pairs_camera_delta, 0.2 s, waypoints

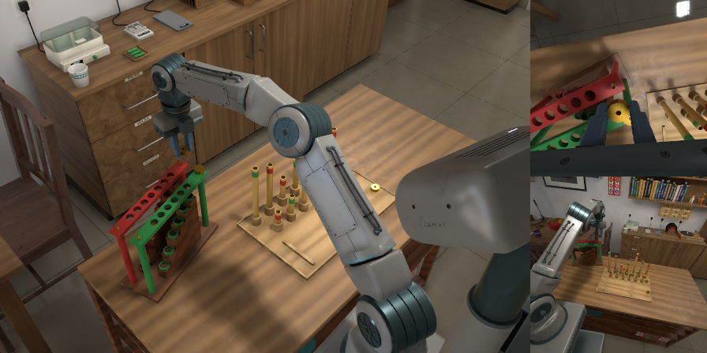R -207 -70 1281, 0 72 69, 76 -45 46, 26. Base. Camera 1119, 0 -72 -69

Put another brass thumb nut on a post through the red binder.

position x=-15 y=+5 z=+16 rotation rx=+0.0 ry=-2.5 rz=-1.7 grip=-26 | base forward=+0 left=+0 turn_left=+0.0
